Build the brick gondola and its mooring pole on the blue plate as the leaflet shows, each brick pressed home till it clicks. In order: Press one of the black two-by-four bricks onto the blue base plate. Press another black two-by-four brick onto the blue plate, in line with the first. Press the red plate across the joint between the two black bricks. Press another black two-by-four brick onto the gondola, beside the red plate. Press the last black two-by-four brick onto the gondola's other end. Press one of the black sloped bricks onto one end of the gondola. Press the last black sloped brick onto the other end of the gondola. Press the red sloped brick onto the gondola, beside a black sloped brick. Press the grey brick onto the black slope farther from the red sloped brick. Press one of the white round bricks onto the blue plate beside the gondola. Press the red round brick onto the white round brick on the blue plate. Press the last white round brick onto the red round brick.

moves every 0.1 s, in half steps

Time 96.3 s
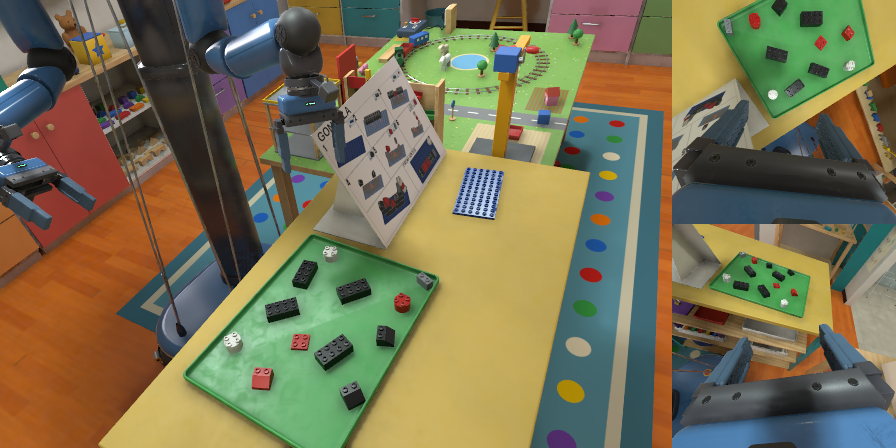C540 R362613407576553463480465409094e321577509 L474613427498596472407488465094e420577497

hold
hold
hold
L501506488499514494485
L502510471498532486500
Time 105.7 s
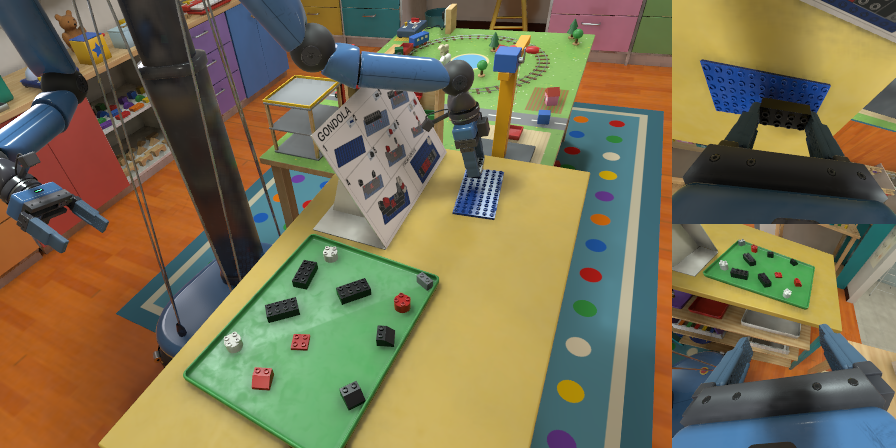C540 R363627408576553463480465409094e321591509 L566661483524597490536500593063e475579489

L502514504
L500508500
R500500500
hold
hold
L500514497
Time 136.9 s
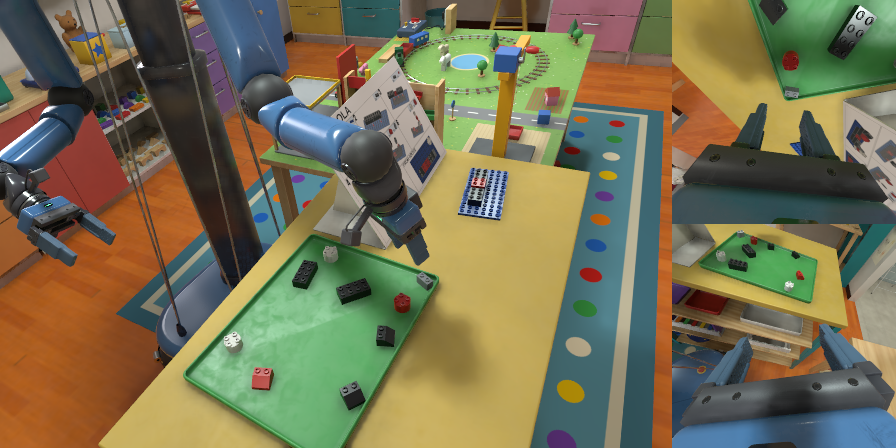C540 R363636407576553463480465409094e321599509 L513641393528595512450504586047e454588452

L409542505504518505500
L412548514502518504500
L416554522502516504500
L426558525501516506500
L444552521501512506500
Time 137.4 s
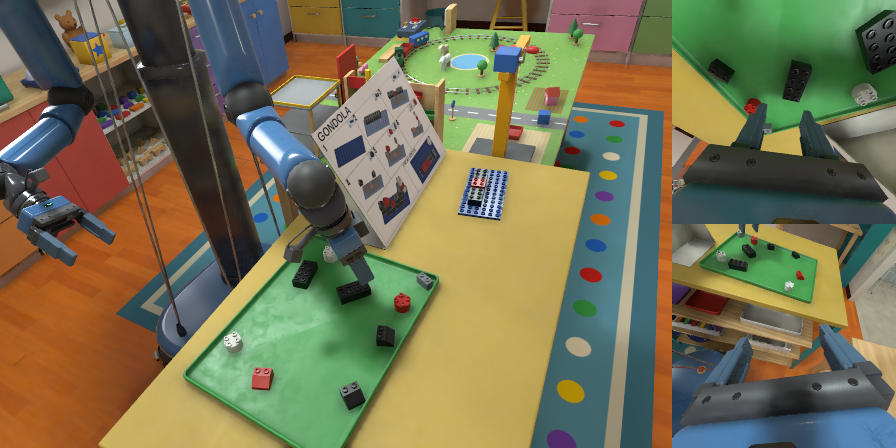C540 R363635407576553463480465409094e321599509 L490656398526596509464500593047e441596463

L465542514500508503500
L484534508
L495524504
L500512500499500502500
hold
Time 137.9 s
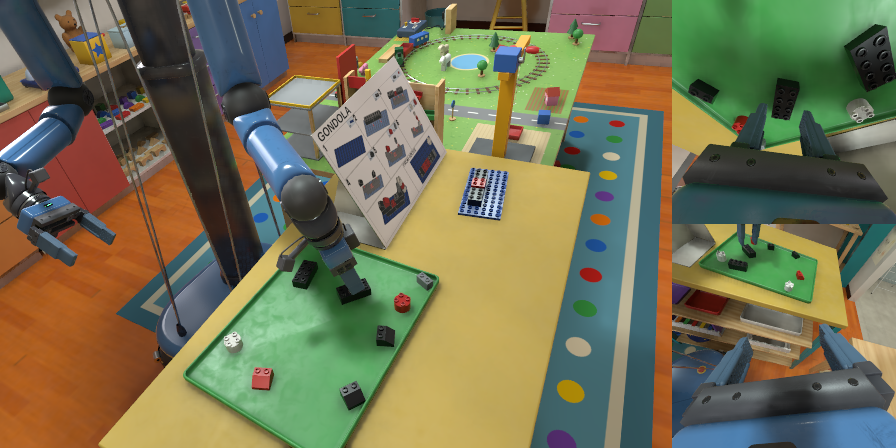C540 R363636407576553463480465409094e321599509 L487663399525597509467500594047e439597466

hold
hold
L503520500
L504540498
L504538498
L501526498500502500460
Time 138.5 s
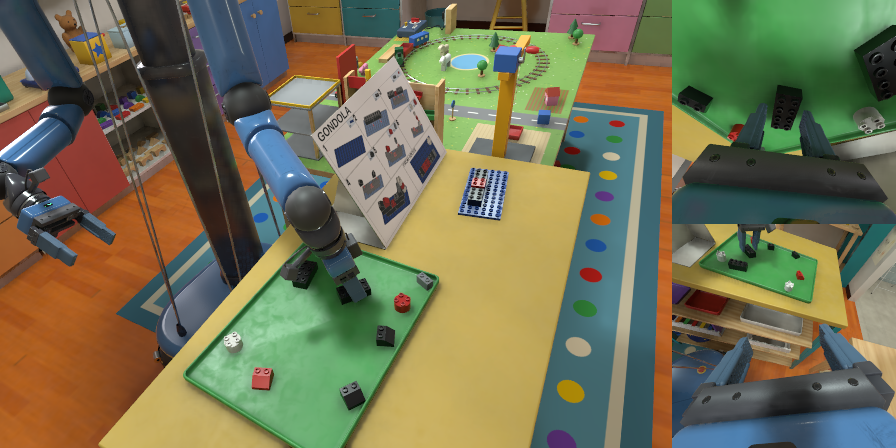C540 R363636407576553463480465409094e321599509 L488669399525597509467500594047e440596464

L500514500500502500460
L500506500500500500460
L500500500500500500460
L500500500500500500469
hold
hold
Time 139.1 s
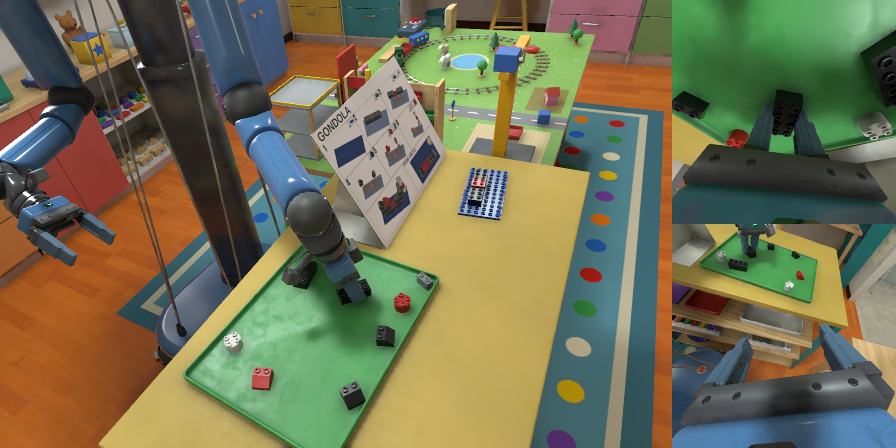C540 R363635407576553463480465409094e321599509 L488671399525597509467500595031e440596464

L500496500
L502488501
L508470496500498500500
L520452490501496498500
L542438481501492496500
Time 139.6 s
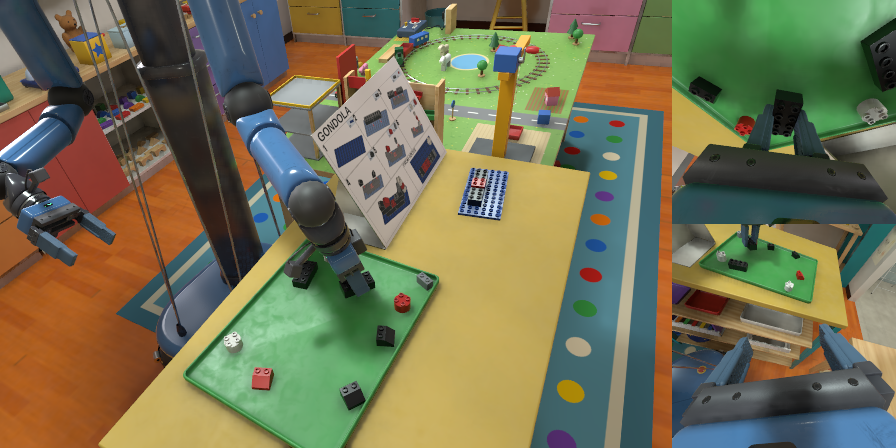C540 R363635407576553463480465409094e321599509 L491663397525596509465500594031e441596463

L563434472499486494500
L580438470499484494500
L589446474499484494500
L595456486496482495500
L600464500494482495500
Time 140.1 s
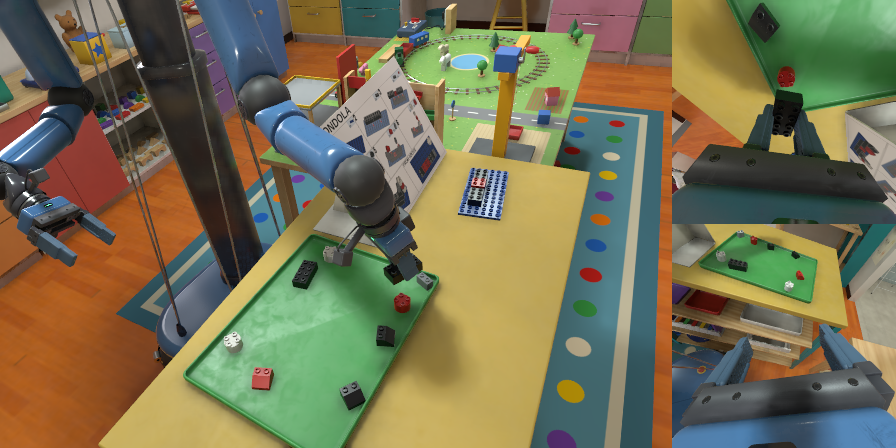C540 R363636407576553463480465409094e321599509 L515648391528595512451504587031e452589451

L601474518492484494500
L596482535492484494500
L587488555494482498500
L579492571499480502500
L568494583503482502500
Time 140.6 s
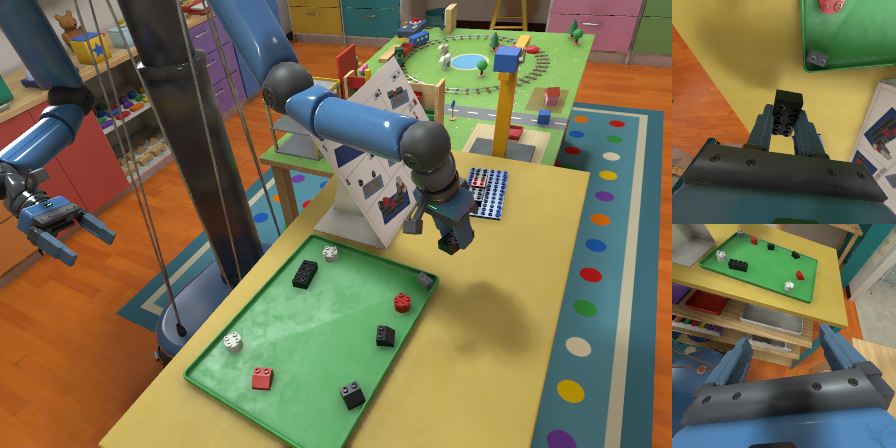C540 R363636407576553463480465409094e321599509 L538644403528595512438509578031e465584452

L555496591506482505500
L544498598505482506500
L541500598502482507500
L537502600502482507500
L537502600501482506500
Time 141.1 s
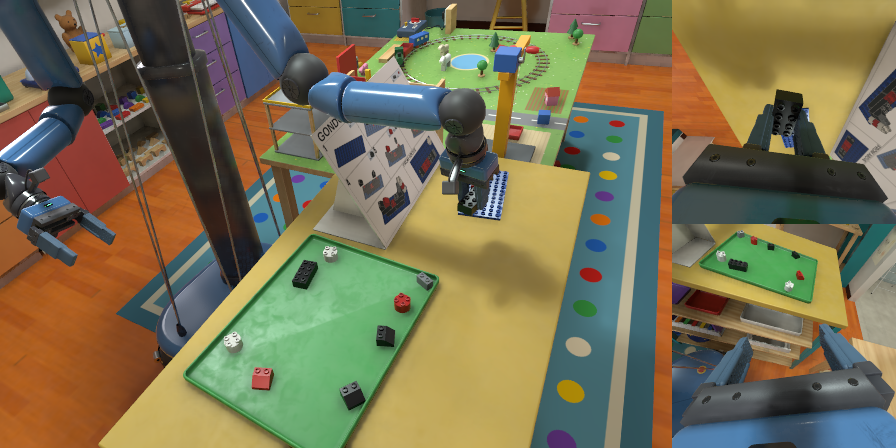C540 R363635407576553463480465409094e321599509 L552644432519596519424502565031e472584461

L537504600500482503500
L537506600502482501500
L535508601502482501500
L535508601500482500500
L533510600500482500500
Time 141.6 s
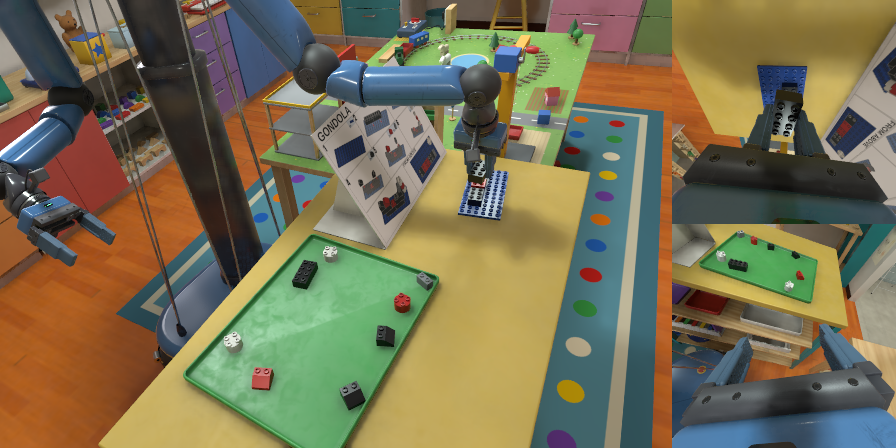C540 R363636407576553463480465409094e321599509 L562647460513597522414500550031e478584472

L533510600500484500500
L535514601501484498500
L531518596501482498500
L523520577500486500500
L516518552500490500500
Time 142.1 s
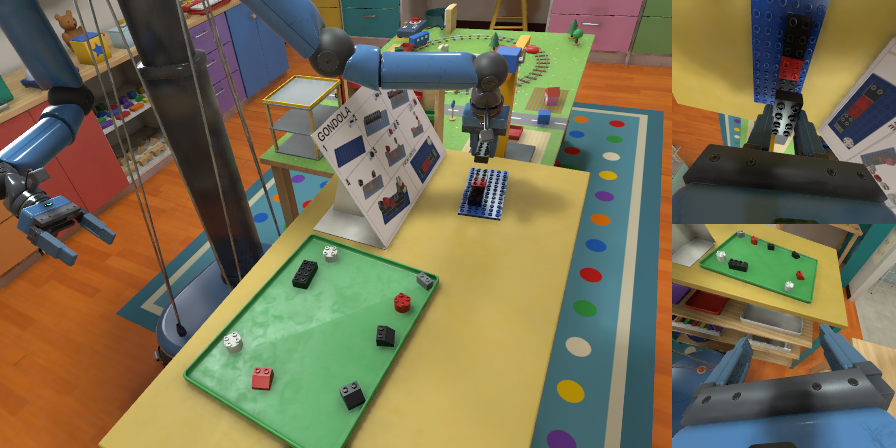C540 R363635407576553463480465409094e321599509 L570652485510597524407500537031e486580481

L508516526
L501514506
L498508499
hold
hold
L500500500
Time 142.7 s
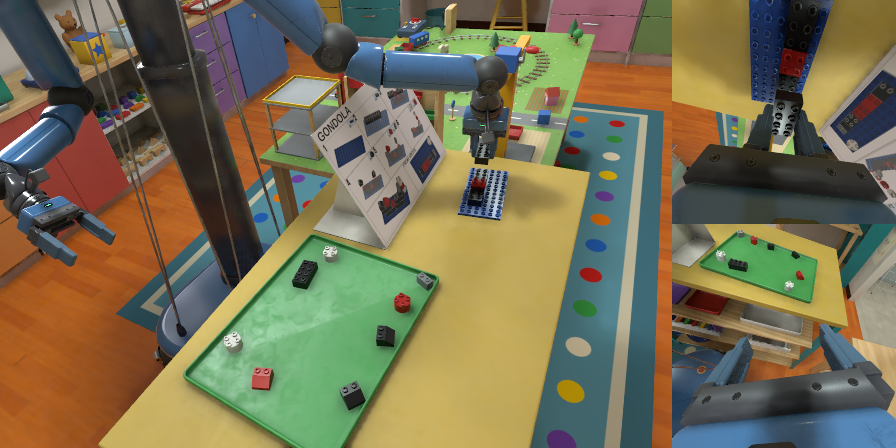C540 R363636407576553463480465409094e321599509 L570654487510597524407500536031e487578482

R500508500e500510500 L500508500e503508500
R500522500e500522500 L500520500e503520500
R500528500e500528500 L500526500e500528500
R500520500e500522500 L500518500e500522500
hold
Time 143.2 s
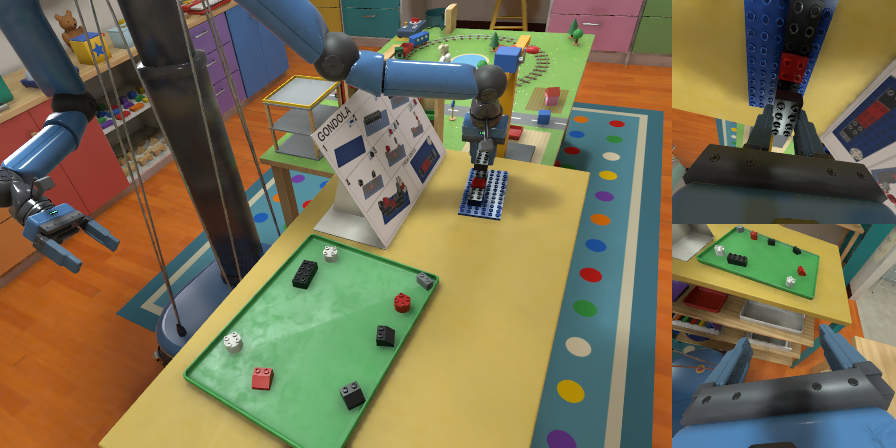C540 R363641407576553463480465409094e321604509 L570659487510597524407500536031e488583482

L500500500
hold
hold
hold
L500514500
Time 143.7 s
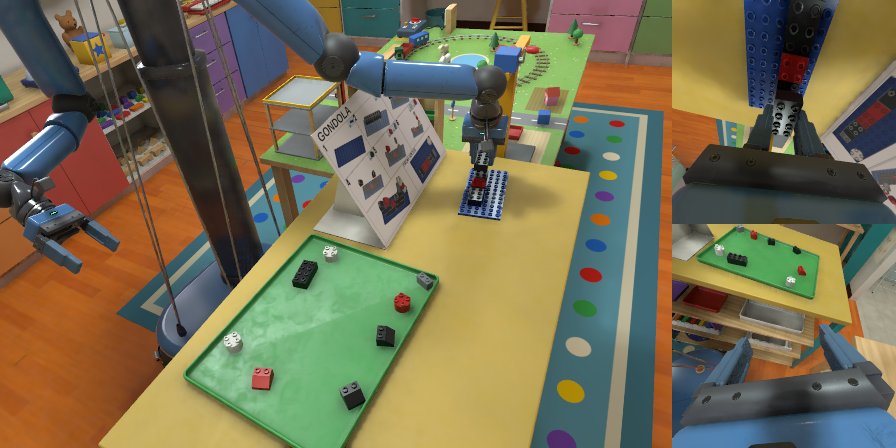C540 R363641407576553463480465409094e321604509 L570659487510597524407501536031e488583482

L498526499
L498524499
L500518500
L500512500
L500508500
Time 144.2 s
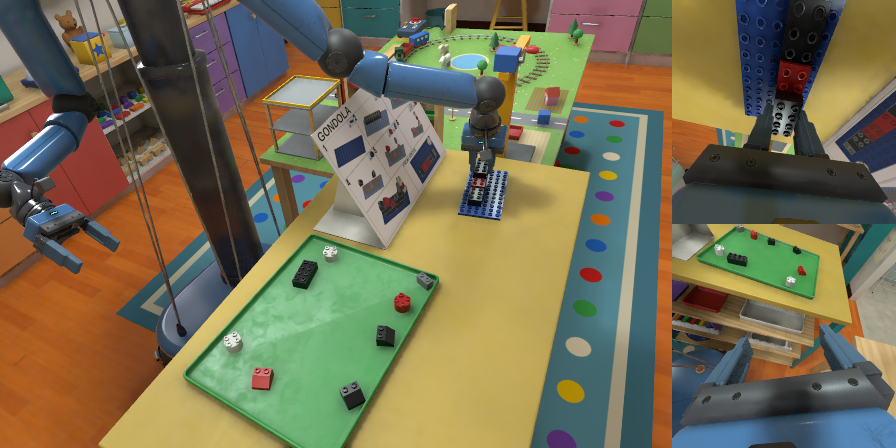C540 R363641407576553463480465409094e321604509 L570665486510597524407500536031e490581482

L498508499500500503500
L496514499
L493522500
L490528500
L490526500499500504500
